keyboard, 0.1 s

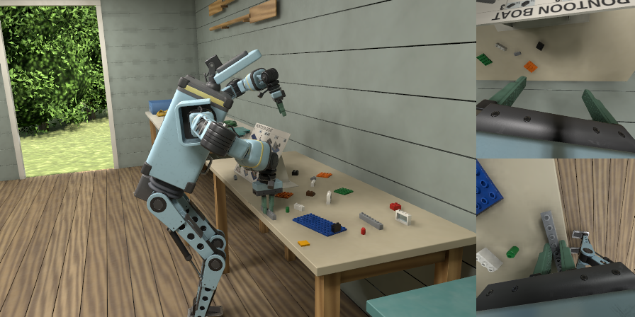R 96 596 1585, -1 100 1, -95 0 -32, 17. L 229 288 2246, 31 95 1, -3 0 100, 110. Base. Camera 615, -1 23 97, 100 4 0

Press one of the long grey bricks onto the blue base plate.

R> x17
